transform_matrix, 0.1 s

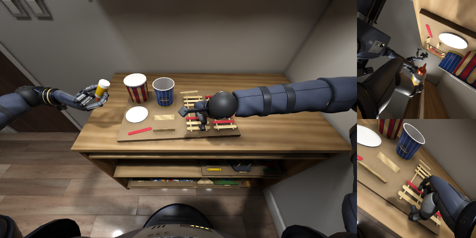R 482 -77 83, 0 0 -100, 98 18 0, 30, tips 17 15 110, 16 76 109, 6 43 75, -10 40 66, -21 39 60. L 526 306 202, 64 -75 16, 66 65 38, 30, tips 15 -23 125, 24 -67 125, 7 -69 126, -10 -43 55, -22 -42 50. Base. Head 1 50. Camera 128 2 521, 64 1 -77, 2 -100 0
right matrix: -0.182 0.983 0.004 0.482 0.983 0.182 -0.003 -0.077 -0.004 0.004 -1.000 0.083; gripper: 0.030; thumb: 0.017 0.015 0.110; index: 0.016 0.076 0.109; middle: 0.006 0.043 0.075; ring: -0.010 0.040 0.066; little: -0.021 0.039 0.060
left matrix: 0.386 0.663 0.641 0.526 0.138 0.646 -0.751 0.306 -0.912 0.378 0.157 0.202; gripper: 0.030; thumb: 0.015 -0.023 0.125; index: 0.024 -0.067 0.125; middle: 0.007 -0.069 0.126; ring: -0.010 -0.043 0.055; little: -0.022 -0.042 0.050
base: 0.000 0.000 0.000
head: 0.022 0.873

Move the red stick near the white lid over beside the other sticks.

right matrix: -0.225 0.974 0.013 0.480 0.974 0.225 0.006 -0.024 0.003 0.014 -1.000 0.081; gripper: 0.016; thumb: 0.017 0.025 0.107; index: 0.017 0.066 0.108; ring: -0.010 0.040 0.067
left matrix: 0.386 0.664 0.641 0.526 0.137 0.646 -0.751 0.306 -0.912 0.378 0.158 0.202; gripper: 0.014; thumb: 0.015 -0.033 0.123; index: 0.023 -0.063 0.125; middle: 0.006 -0.063 0.123
head: 0.020 0.872
